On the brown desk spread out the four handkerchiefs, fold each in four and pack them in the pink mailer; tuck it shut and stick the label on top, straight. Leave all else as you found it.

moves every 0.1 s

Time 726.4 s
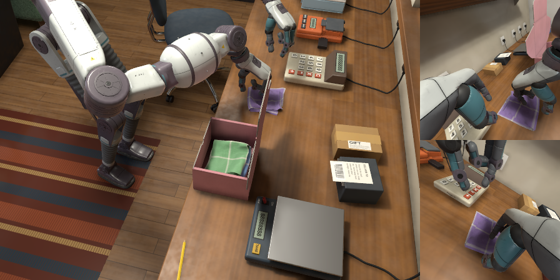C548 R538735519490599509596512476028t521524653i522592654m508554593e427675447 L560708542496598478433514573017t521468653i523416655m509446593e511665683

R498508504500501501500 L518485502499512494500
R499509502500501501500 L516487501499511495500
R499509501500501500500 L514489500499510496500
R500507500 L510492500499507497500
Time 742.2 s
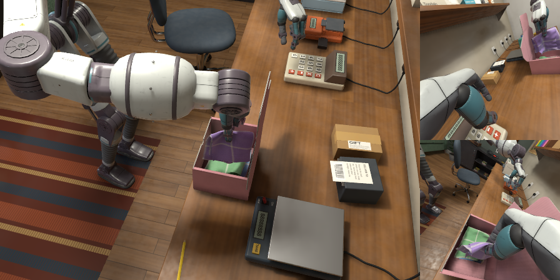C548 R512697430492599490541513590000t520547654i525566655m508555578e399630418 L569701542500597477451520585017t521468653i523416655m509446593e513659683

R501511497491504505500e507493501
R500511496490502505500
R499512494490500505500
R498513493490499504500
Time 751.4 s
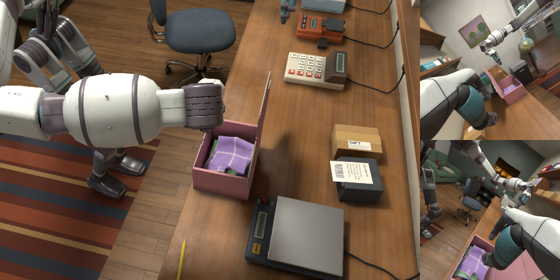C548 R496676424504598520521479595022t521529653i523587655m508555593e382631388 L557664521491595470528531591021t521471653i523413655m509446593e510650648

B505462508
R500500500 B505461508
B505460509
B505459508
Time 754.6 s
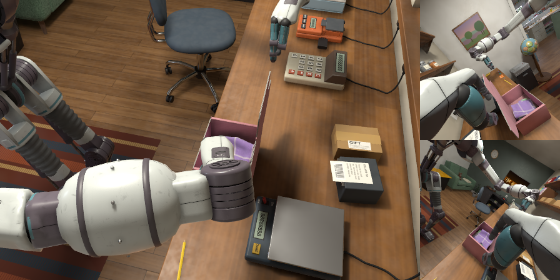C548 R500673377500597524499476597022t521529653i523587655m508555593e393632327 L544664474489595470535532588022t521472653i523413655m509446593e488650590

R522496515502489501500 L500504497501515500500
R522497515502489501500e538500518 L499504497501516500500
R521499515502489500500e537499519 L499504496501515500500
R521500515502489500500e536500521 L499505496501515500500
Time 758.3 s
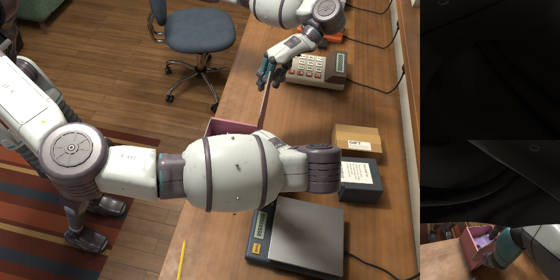C548 R523689394487596524456473586022t521529653i523587655m508555593e437638357 L542690471477596485581527552022t521472653i523413655m509446593e496655560

L500502500
hold
hold
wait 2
R500500500500501500500t501503500i500498500 L500500500500499500500t500498500i500503500
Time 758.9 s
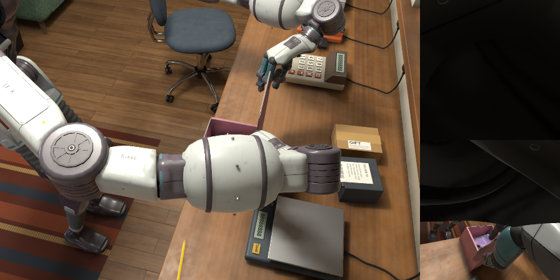C548 R523689394487596524456473586022t521529653i523587655m508555593e437638357 L542690471477596485581527552022t521472653i523413655m509446593e496655560

R500500500500502500500t501502500i500499500 L500500500500497500500
R500500499501504500500t500505499i500496499m500500498 L500500501500495501500t500495499i500506499m500500497
R499499500501506500500t500501500i500499500m500499500 L500499501499494501500t500498500i500501500m499500500
R499500500501508500500 L499500501499492501500t500498500i500503500m499500500e496502514
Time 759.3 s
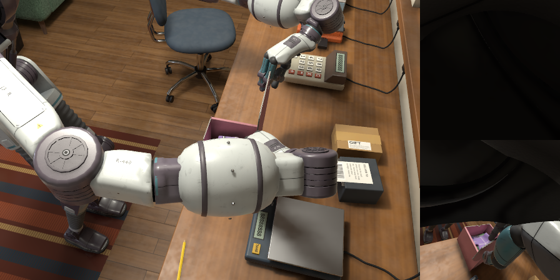C548 R523689394489596525462472588017t521532653i523585654m509554593e435639355 L542690471477596483576528558016t521468653i523417655m508446592e495656563

R499500500502510500500t500503500i500497500m500500499 L499500500499491501500t501496500i501505499m500500497
R498500499502510500500t500501500i500499500m500501500 L499500501499490501500t500500501i500499500m500500501
R498500500502510500500t500501500i500499500e486501486 L499500501498490501500t500500501i500499500
R498500500502510500500t500505499i500496499m500500498 L498500501498490501500t499500500i500499500m500500502
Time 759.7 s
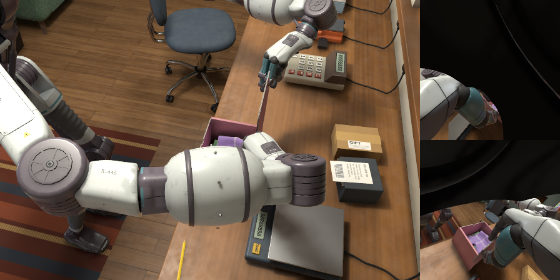C548 R523689394492595529475470592015t521533653i523584655m509555592e429640350 L542690471479595479567530568015t521467654i523418655m508446593e493658569

R498500500502510500500t500502500i500498500m500500501 L497500501499490501500t500495499i500505499m500500498
R496499501501510500500m500500501 L496499501499490501500t501493498i501506499m500501496
R494500502500510500500t501504499i501496499m500500498 L494500501500490500500m500500496
R493501503500510500500t501505499m500499496 L492501501500490500500t501498500i500502500m500500496
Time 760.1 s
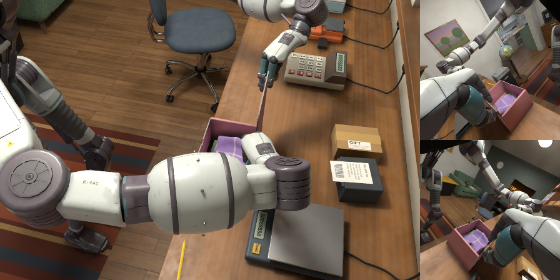C548 R521689395496595530489470595011t521536653i524580654m509555591e422641345 L540690471482595476556530577008t521463652i524423654m508446589e490660577

R492500503500510499500t501504499m500500496 L492500501500490500500m500500496
R492500503501510499500m500500496 L492501501499490500500t501498500i500502500m500500496e490502521
R493500503501510500500t501503499i500498500m500500496 L492500501499490500500t501496499i500503499
R493501503500510500500m500500496 L492501500500490500500t501495499i500504499m500499497
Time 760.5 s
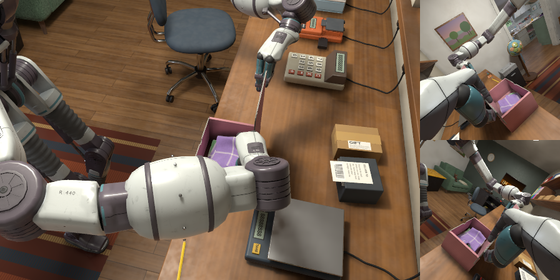C548 R518689396501595530503470595009t520537652i524579654m509554586e413642339 L537690471485595473544530584007t520463653i524424654m508446584e486661586

R494501504500510500500m500500496 L493501499500490500500
R494501504500510500500m500500497 L494500499500490500500m500499497
R494501505500510500500m500501497e482497489 L493501498500490500500
R495501505500510499500t502504500e482496489 L493501498500490500500
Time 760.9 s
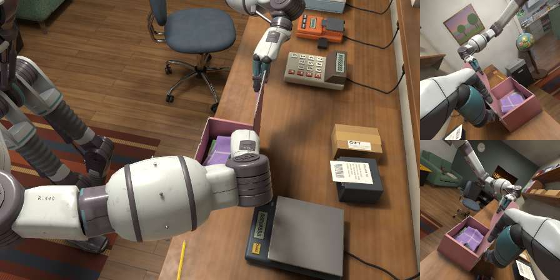C548 R516689398505596529516471594009t520537652i524578654m509555581e405642335 L534690471490596472532530590007t519463653i524426653m508445581e482662592

R495500505500510499500 L493501498500490500500
R495500506500510500500i500499500 L492501497500490500500
R494501507500510500500t502504499 L492501496500490499500
R494501508500510500500i500499500 L491501495501490499500t503495499
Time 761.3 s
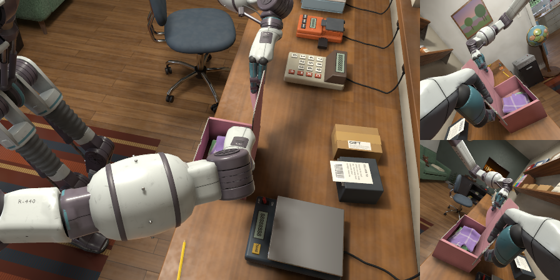C548 R514690400510596527530471591008t520538652i524577654m509555581e398641331 L531691470494596472519529594006t519462653i524427653m509445581e479662598

R495501509499509500500t502504499 L491501495501490500500
R496501509499508500500 L492501494501492500500e496495509
R497501508499507500500 L494501495501493500500
R497500506500506500500t501502500i499501500m500500501 L496500496500495500500t502498500i500498501m500500501
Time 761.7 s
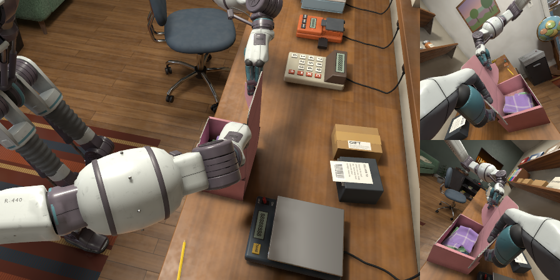C548 R513690404512596524540473588007t520538652i524576654m509555581e394639329 L528691468498596473508527596005t520462652i524427653m509445581e477660602

R498500504500504500500i499500500 L497500497500496500500t502497500i500499501
Rt502504500 L498500498m500500502
Ri500499500 Lt502496500i500502500
Ri500498500
Rt502505499m500500499 L500500500t502495499
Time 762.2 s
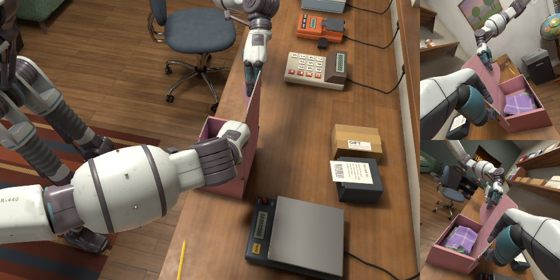C548 R512690404513596524542473587007t520539653i524576654m509555581e393639329 L527691467498596473506527596005t520461653i524426654m509445583e477660603

Rt502506499i500496500 Lt502493499i501504499
R500501501t503510498i501493498 Lt502490498i501508498m500500499
Rt503510498i501492498m500500499 L500500499500500499500t502490498m500500497
R501501501499500499500t503510498 L499500499500501498500t503490498i501508498
R501500502498499498500m500501499 L499501499500501498500t503491498m500499498
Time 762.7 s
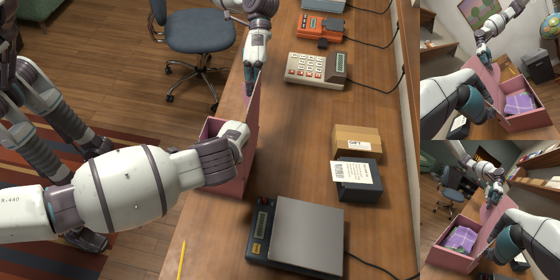C548 R512690405513596524542473587002t519542652i524574654m509555580e393639329 L527691467499596473507527596000t519457653i525429654m509445580e477660603

R501500503498499498500i501494498 L498501499500500497500t503491498i501507498m500499498
R501500504498500498500t503508498i501494498 L498501499500500496500i501507498
R501501504498500497500 L498501499500501496500
R500501504498499497500 L498501498500501497500
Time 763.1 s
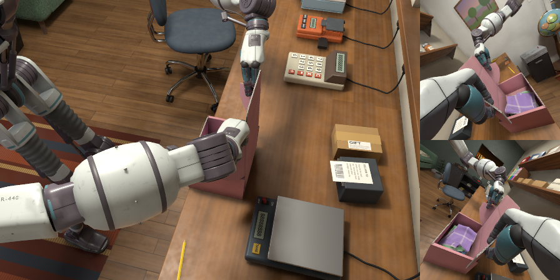C548 R513690406517596521540474588001t519543652i525572653m509556579e393639328 L527691467504596473509526596000t519456653i525432653m509444579e476660603

R500501504498499497500 L498502497500500497500t503491497
R501500505499500497500 L498502497500500496500
R501501505499500497500e499497499 L498502497499500496500
R501501506499500497500 L498502497499500497500
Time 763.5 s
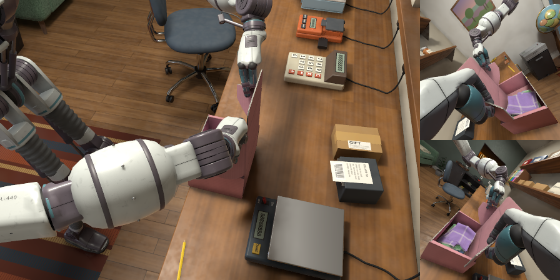C548 R513690407521596519538474589000t519544652i525571653m509556579e392638328 L526691465509596473511526596000t520454652i526433653m509444578e476660604

R501501506499500497500 L497502496499500497500i500505499
R500501506499500496500 L497502496499500496500
R500501505499500496500 L498501496499500496500
R500501505499500497500 L498501497499500497500i501505498
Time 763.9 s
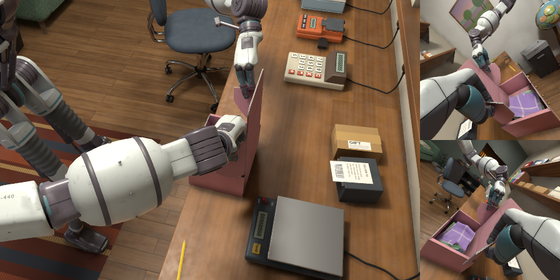C548 R513690409526595518536473589000t519545652i525570652m509556579e391638328 L525692464514595472513527596000t521453651i525434654m509444578e475661605

L499502497t501493499
R501501502500500499500m500500499
R501501502i500498500 L500501499
Rt503507498
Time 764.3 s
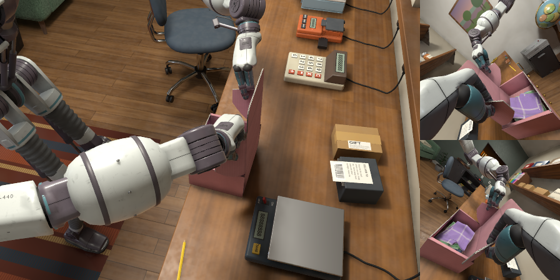C548 R513690409528594517536473589000t519545652i525569652m509556578e391638328 L524692463515595471513527595000t521453652i525434653m509444578e475661605

Ri500498500 Lt501494498
hold
Rt502505499
R501501500t501502500i500499500
Rt500499500i500501500
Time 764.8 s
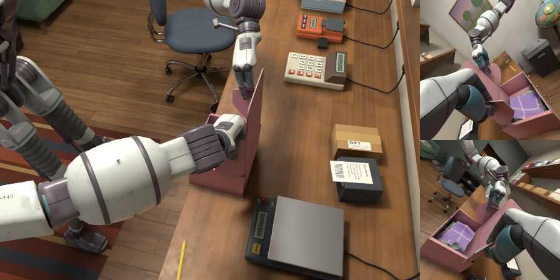C548 R513690409528594517536473589000t519544652i525569653m509556578e391638328 L524692463515595471513527595000t521452652i525434653m509444578e475661605

R501501498
R501501497t501499500i500502500
R501501495 L501501499500500499500
R500501495t502497500i499504500
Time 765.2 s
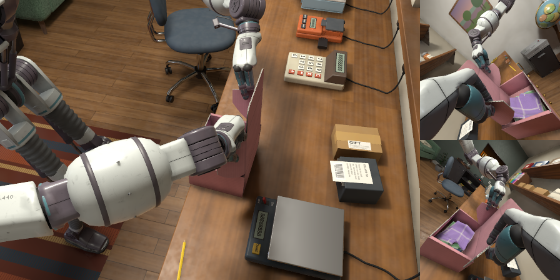C548 R514690408528594518536473589000t518543652i525571653m509556578e390639328 L525692463516594471513527595000t521452652i525434653m509444578e475661605

R498501495t503493501i499509501m500498504
R497501495t504491501i498512502m500499507
R497501495t505491501i498512502m500499512
R496502496t504493501i499505501m499500511
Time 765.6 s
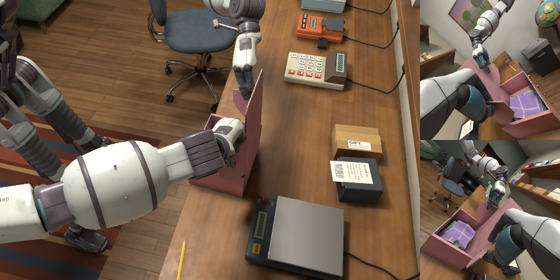C548 R513690406528594518536473589015t521534653i523583655m509554586e389639327 L525692463516594471513527595000t520452652i525434653m509444578e475661605

R495502497i500499500m499502510
R494502497m499502509
R494502498t501500500m500501506
R494503499t501501500m501500500
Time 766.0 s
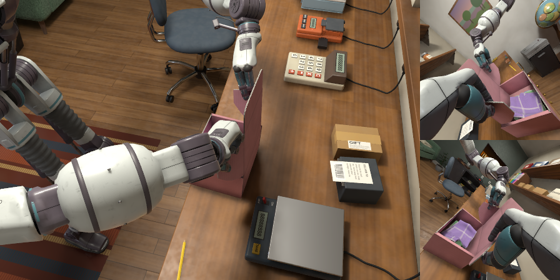C548 R510691405528594518536473589019t523530654i523582655m508555598e386639326 L525692463516594471513527595000t520453652i525434653m509444578e475661605

R496502499t500502500m500500499
R497502499t500503500m500499498
Rm500499497 L500500500
Rt500503499
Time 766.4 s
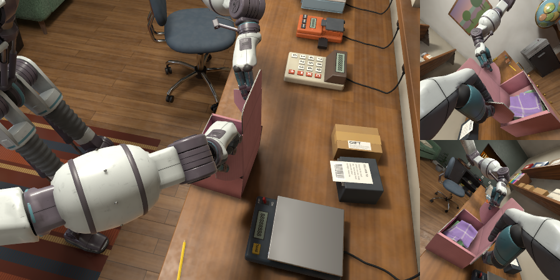C548 R509691404528594518536473589016t522532654i523582655m508555596e385639326 L525692463516594471513527595000t520453652i525433653m509444578e475661605

Rm500499496
Rt500503499
Rt500502500i500499500
R500501499t499500500m500499500
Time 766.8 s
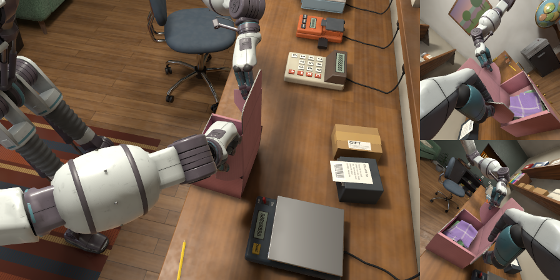C548 R509691404528594518536473589014t521533653i523581655m508554592e385639326 L525692463516594471513527595000t520453652i525433653m509444578e475661605

R499502498t500503499i500496499m500500499
R499502498t501507499i501493499m500500496
R499502498i501494499
R499502498t501509498i501493498m500500496
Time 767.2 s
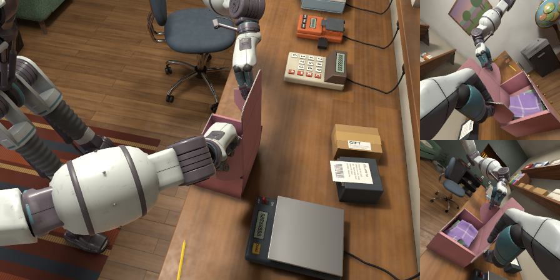C548 R508692404528594518536473589008t521537652i524576654m508555589e384639326 L525692463516594471513527595000t520452652i525433653m509444578e475661605

R500502497t501508498i501493498m500500496
R500502497m500500496
R500502497t502506499m500500496
R499502497m500500496 Lt501494498i501507498
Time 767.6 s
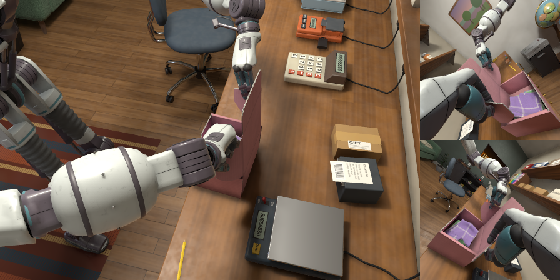C548 R508692403528594518535473589003t520541651i525574653m509555585e384639326 L524692463516594471513527595000t520452652i525433653m509444578e475661605

R499502497i500495499m500500496
R500501497t502505499i500494499m500500496
Rm500500496
Rt503506499i501493498m500501497
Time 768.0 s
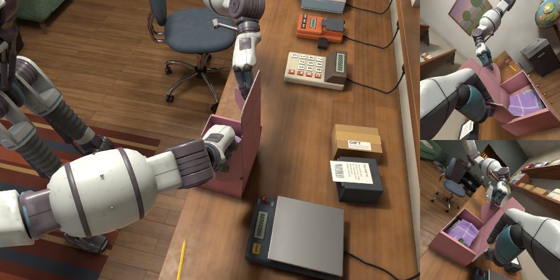C548 R508692402528594518535473589002t519541651i524573654m509555580e383639326 L524692463516594471513527595000t519453652i525434654m509444578e475661605

hold
Rt503506499
hold
R501501500
R501500501
R501500502 L500501500
R500500503e501495499
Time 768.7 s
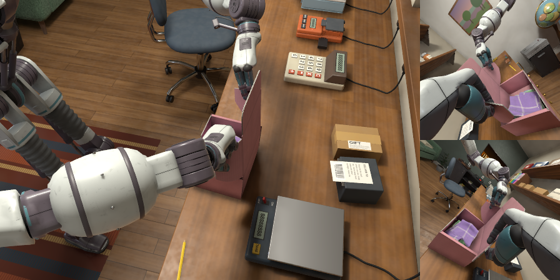C548 R508692403528594518536473589002t519542652i525573653m509556579e383639326 L524692463516594471513527595000t519453652i525434654m509444578e475661605

R500500504499501499500e501495499 L501501500
R500500505 L501501500
R501499506t503506499
R502500506
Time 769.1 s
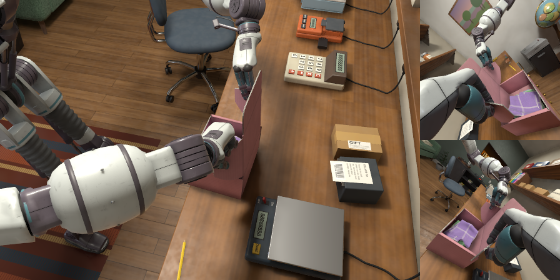C548 R508692405529594517536473589000t520543652i525570653m509556578e384638325 L525692463516594471513527595000t519453652i525434654m509444578e475661605

R502500506
R502501506t502506499 L499501499t503493499
R502500506i500496500 L499501498
R502500506 L499501498
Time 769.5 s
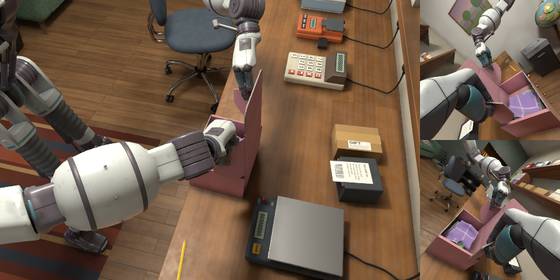C548 R509692407529594516536473589000t520544652i525569653m509556578e385638326 L524692463516594471513527595000t520453652i525434654m509444578e475661605

R502500506t502506498i500496499 L500501498
R502501506t502508498i501496499 L500501498
R502501506 L500501497
R502501506500500499500 L499501497500499499500
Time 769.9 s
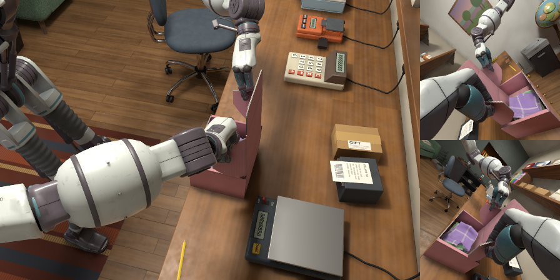C548 R509692409529594516536474589000t520546652i525567653m509556578e387639326 L524692462516594471513527595000t520452652i525434654m509444578e475662604

R502501506i500497499 L499501497
R502500506t501507498 L499501497499500499500
R503500506500500499500 L499501496
R503501506 L499501496499500499500
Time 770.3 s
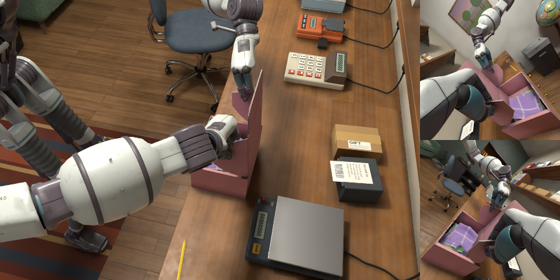C548 R510692411530594516536473589000t521546652i525566653m509556578e388639327 L524692461517594471513527595000t520452652i525434654m509444578e475662604

R502501505500500499500 L499502496500500499500
R502500504i501496499 L499502496500500499500
hold
R501500502
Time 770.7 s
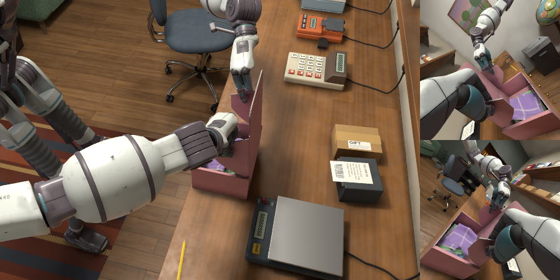C548 R511692413531594516535473590000t521547652i525566653m509556578e389639327 L523692460519594471513527595000t520452653i525434654m509444578e475662603

R501500501 L500501499
hold
hold
Rt500506499
R500500500500500499500
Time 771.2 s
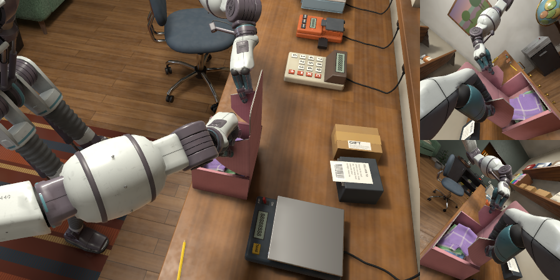C548 R511692413531594516535473590000t521547652i526566653m509556578e389640327 L523692460519594471513527595000t521452653i525434654m509444578e475662603

R500501502t500507498 L499502498500500499500
R500501504500500499500i501495499 L498502497499500498500t501493498
R500502507499500498500 L497503496499500496500
R500502509499500497500e501497500 L496503495499500495500e498500502
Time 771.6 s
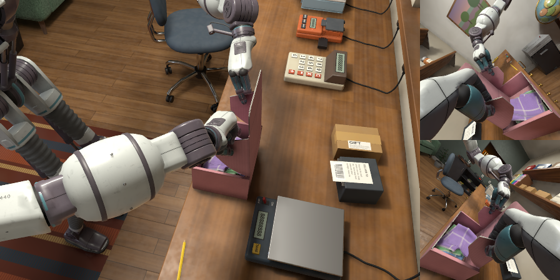C548 R511693415533593515535473590000t521547652i526566654m509556578e389640327 L522692459523593470514528595000t521453653i525434654m509444578e475663604

R499503509499500497500t499507498i500494498 L495504495498500494500
R499503506499500496500t499506499i500496499 L496504497498500492500
R497504504499500496500t499505499i500497499 L495505499498500492500
R497503502499500496500t500506498i501495498 L495505500498501492500
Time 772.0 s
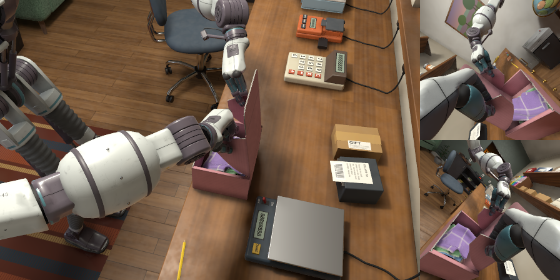C548 R510693417538591514534472590000t521547652i525567654m509556578e388639327 L521693458532589467517529594000t521453653i525434654m509444578e473663605

R497504501499500496500t500507498i501494498 L496505500498501492500
R498504501500500496500i501493498 L496505500498500492500
R498504501500500497500 L496506500498500492500t499493497
R497504501499500497500 L496506500498500492500
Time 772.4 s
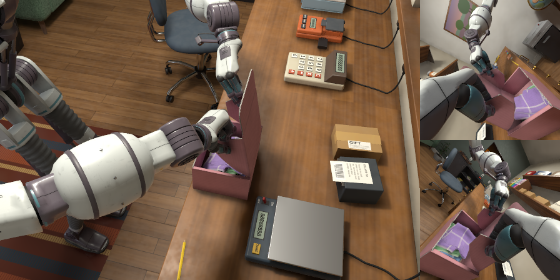C548 R509694418543589513532471590000t521547652i525566654m509556578e385640326 L519694458542583465521529593000t521453652i525434654m509444578e470665608

R497505501499500496500t499508497 L497506501498500492500
R497505501499500496500 L497505501498500492500
R497505501499499496500 L496505500497500492500
R498504501499499496500 L496505500497500492500
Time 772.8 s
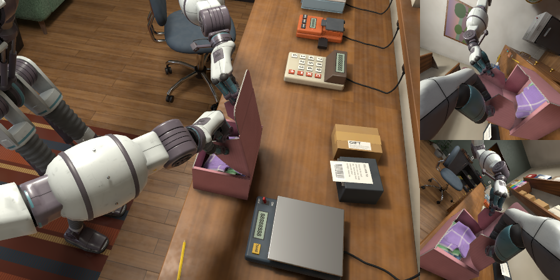C548 R507696418548587512530471591000t520547652i525566654m509556578e383640326 L518696459551577462524530592000t520453652i525434654m509444578e466667611

R498504501499500496500 L496505500498501492500
R498504501499500496500 L497505500498501492500
R498504501499500497500 L497505500498500492500
R498504501499500498500 L497504500499500493500
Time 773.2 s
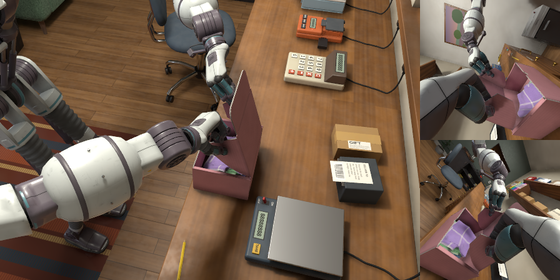C548 R506697418552585510529471591000t520547652i525566654m509556578e381641325 L516697459559570460527530591000t520453652i525434654m509444578e462671613

R499504501500500498500 L498503500499500495500
L499503500499500497500
hold
hold
hold
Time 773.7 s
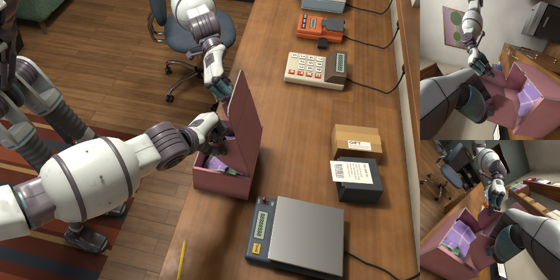C548 R506697418554584510529471591000t520548652i525566654m509556578e380641325 L516697459562567459529529591000t520453652i525434654m509444578e460672614

R500502500499500499500 L500502500500500499500
R499503501499500498500 L499503500499500497500
R498504501499499497500 L498504500498500494500
R497505502499499496500 L497506500498500490500
